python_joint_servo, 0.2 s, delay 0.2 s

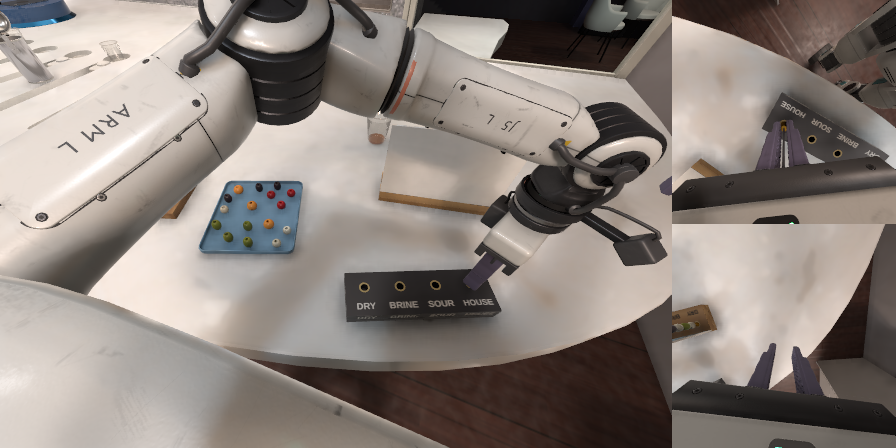R joints -66 147 60 42 115 -94 -162, 599 -395 177, 0 0 -100, -24 -97 0, 30. L joints 106 -14 -108 70 -67 75 -41, 413 -134 53, 0 0 -100, -87 50 0, 11. Torso joints 399. Base. Head 20 51. Camera 142 26 443, 60 22 -77, 34 -94 0
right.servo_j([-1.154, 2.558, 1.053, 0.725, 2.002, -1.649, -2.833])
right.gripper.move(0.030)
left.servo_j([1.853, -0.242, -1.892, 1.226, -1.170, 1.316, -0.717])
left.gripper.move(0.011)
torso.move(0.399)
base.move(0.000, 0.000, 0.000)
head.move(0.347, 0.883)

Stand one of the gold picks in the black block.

left.servo_j([1.844, -0.244, -1.898, 1.227, -1.176, 1.308, -0.715])
left.gripper.move(0.000)
